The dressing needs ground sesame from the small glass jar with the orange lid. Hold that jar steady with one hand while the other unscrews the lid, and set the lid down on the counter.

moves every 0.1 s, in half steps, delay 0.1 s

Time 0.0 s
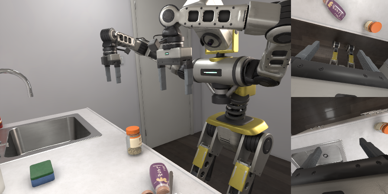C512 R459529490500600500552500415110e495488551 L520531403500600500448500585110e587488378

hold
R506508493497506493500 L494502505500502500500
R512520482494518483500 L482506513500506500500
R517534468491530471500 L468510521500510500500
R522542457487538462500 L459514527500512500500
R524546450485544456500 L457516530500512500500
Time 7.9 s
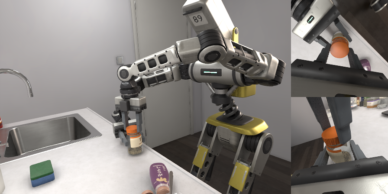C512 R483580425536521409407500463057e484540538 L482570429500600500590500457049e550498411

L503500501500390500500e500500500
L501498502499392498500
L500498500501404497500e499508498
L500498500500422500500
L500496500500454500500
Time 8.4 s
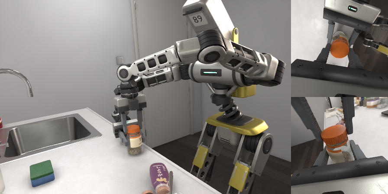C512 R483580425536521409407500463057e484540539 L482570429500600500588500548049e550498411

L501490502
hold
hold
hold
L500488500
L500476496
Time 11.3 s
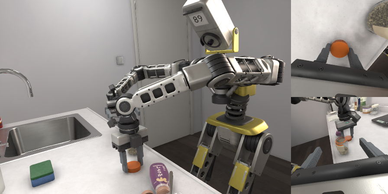C512 R474561450536521409407500464110e487526560 L482592401500600500581500559049e551516399

hold
hold
L501506502500500500525
hold
hold
R500500500
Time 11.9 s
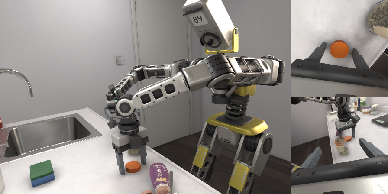C512 R474561450536521409407500464110e487526559 L482593401500600500581500559074e551516399

L500488500
L500468500
L500440500
L500414500
L500400500
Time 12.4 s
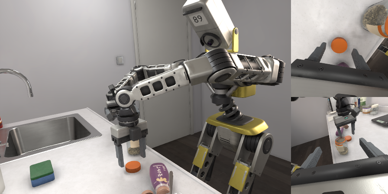C512 R474561450536521409407500464110e487526559 L482584401500600500581500559074e551513399

L500396500
L500406500
L500428500
L500456500
L500482500
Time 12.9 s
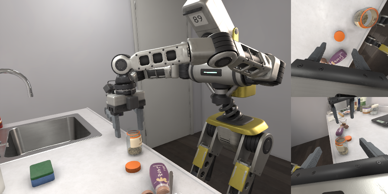C512 R474561450536521409407500464110e487526559 L482560401500600500581500559074e554501400

hold
hold
hold
L500500500
hold
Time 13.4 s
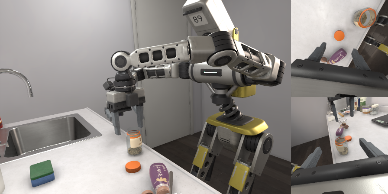C512 R474561450536521409407500464110e487526559 L482559401500600500581500559074e554501401

hold
hold
hold
hold
hold
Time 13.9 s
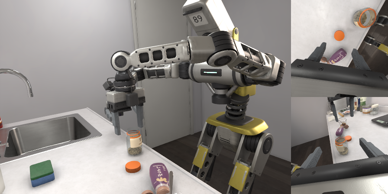C512 R474561450536521409407500464110e487526559 L482559401500600500581500559074e554501401

done
